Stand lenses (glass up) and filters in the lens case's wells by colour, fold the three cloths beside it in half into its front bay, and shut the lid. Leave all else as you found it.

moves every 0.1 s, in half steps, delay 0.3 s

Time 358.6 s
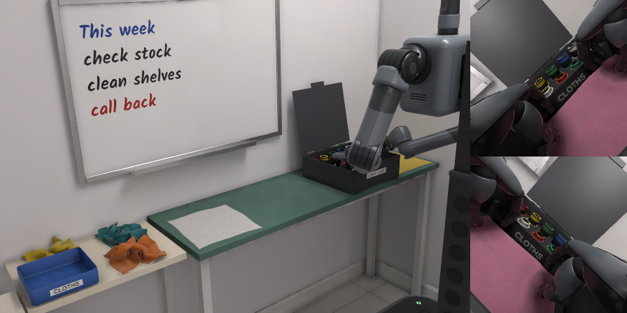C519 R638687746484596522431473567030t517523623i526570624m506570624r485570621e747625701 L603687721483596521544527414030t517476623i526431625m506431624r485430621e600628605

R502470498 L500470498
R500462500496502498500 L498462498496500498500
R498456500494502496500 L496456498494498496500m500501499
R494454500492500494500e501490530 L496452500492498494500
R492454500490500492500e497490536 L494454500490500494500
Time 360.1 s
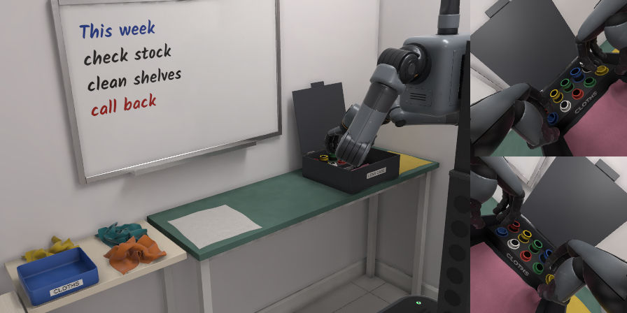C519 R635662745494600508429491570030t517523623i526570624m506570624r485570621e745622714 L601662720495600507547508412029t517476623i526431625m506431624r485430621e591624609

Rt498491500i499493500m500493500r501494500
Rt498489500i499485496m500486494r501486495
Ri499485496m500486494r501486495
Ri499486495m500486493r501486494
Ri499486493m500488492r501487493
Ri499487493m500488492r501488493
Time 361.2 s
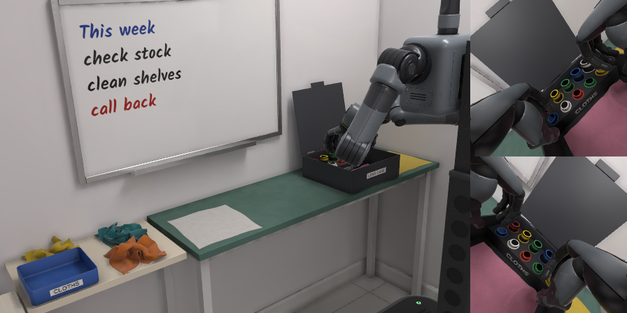C519 R635662745494600508429490570012t515513623i523540612m506542609r488541608e745622714 L601662720495600507547508412029t517476623i526431625m506431624r485430621e591624609

Ri500498496m500493489r500492489
Ri500498495m500495490r500493489
Ri500498495m500498492r500495491
R502504500500498496500m500500494r500498493
R504510500502496494500i500499496m500501495r500500494
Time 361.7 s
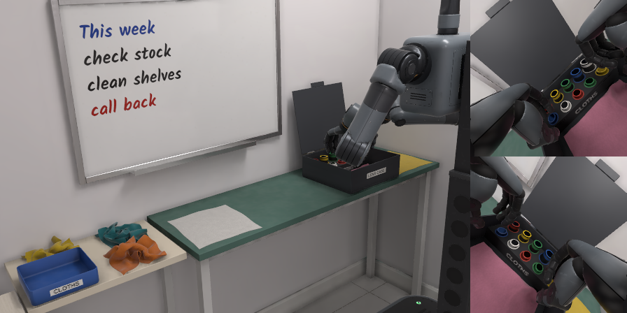C519 R635662745494600508429490570002t515512624i523532603m506529592r489527592e745622714 L601662720495600507547508412029t517476623i526431625m506431624r485430621e591624609

R508514502504492490500i500499496m500501495r500501495
R512518502507488486500i500499496m500501495r500501495
R514526501509486482500i500500496m500501496r500501496
R516532501509484478500i500500496m500502496r500501496
R518534503509482476500i500500496m500502496r500501496
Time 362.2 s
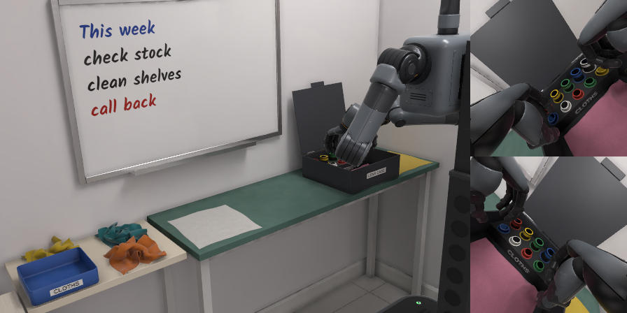C519 R637665746501599511424494565000t515513623i523530595m506529581r489524580e745621716 L601662720495600507547509412029t517476623i526431625m506431624r485430621e591624609

R518538503509482478500i500500496m500502496r500501496
R518544503507484480500i500500496m500502496r500502496
R516548505507488484500i500500496m500502496r500502496e496494512
R514550505504492490500i500500496m500502496r500502496
R512550504502496494500i500501496m500503497r500502496
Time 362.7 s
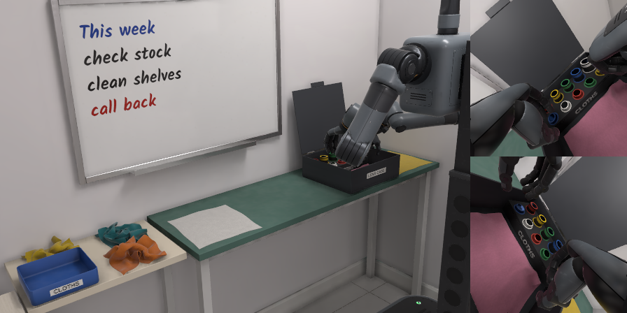C519 R642673746517597519416504554002t515513623i523530589m506531575r488526574e744619720 L601662720495600507547508412029t517476623i526431625m506431624r485430621e591624609

R508546504500498498500i500501496m500503497r500502496
R506538502i500501496m500503497r500502496
R504528502i500501496m500503497r500503497
R504520502i500501496m500503497r500503497
Ri500501496m500503497r500503497
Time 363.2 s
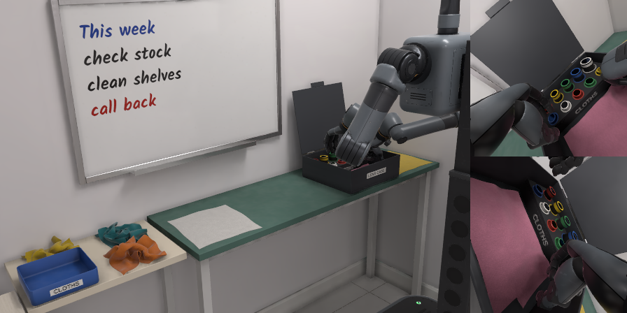C519 R645686748523595523413509549004t515513623i523531583m506535570r488529568e743620720 L601662720495600507547508412029t517476623i526431625m506431624r485430621e591624609

R500502500i500501496r500503497
Ri500502496m500502498r500503497
Ri500502496m500501499r500503497
R500500500i500502497r500503497
R500502502i500502497
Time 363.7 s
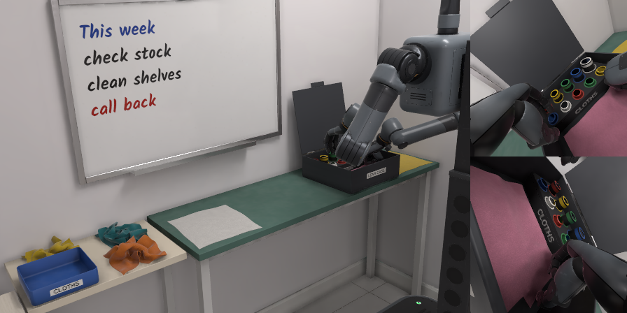C519 R646690748522595523413509549008t515513623i524534575m506541565r487535561e743620719 L601662720495600507547508412029t517476623i526431625m506431624r485430621e591624609

R500504504i500502497
R498506502i500502497
R500508500i500502497
R500510500i500502497
R500508500i500503497
R500506500i500503497
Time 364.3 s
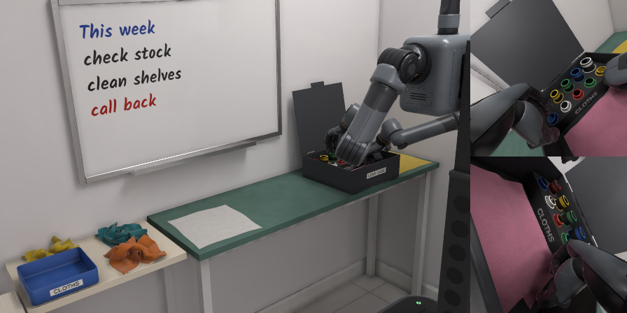C519 R646691749522595523413508549010t515513623i524537570m506541565r487537559e742620719 L601662720495600507547508412029t517476623i526431625m506431624r485430621e591624609

R500500500t501502499i500503497
Ri500503497
hold
hold
hold
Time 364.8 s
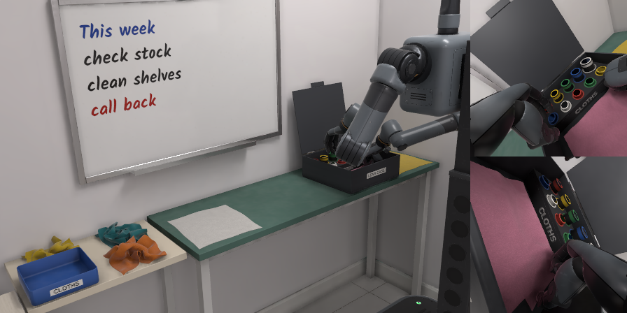C519 R645692749523595523413509549011t515514623i525541565m506541565r487537559e742620719 L601662720495600507547509412029t517476623i526431625m506431624r485430621e591624609

hold
hold
R500502500
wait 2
R502504498
R504504494t501501500
R506502490
R506502488
R506502488t501500500
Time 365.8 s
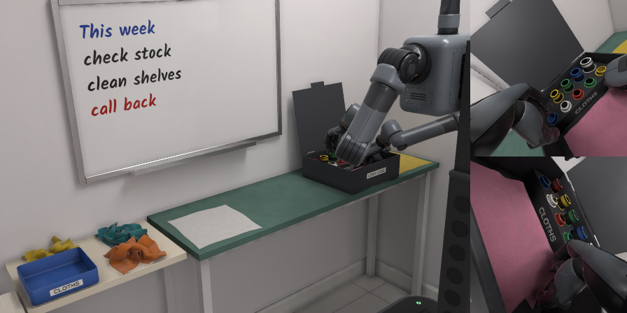C519 R646692748522595523413509549011t514514622i525542564m506541565r487537559e742620718 L601662720495600507547509412029t517476623i526431625m506431624r485430621e591624609

R506502490
R506502490
R506502490t501500500
R508502490
R508504490t501500500
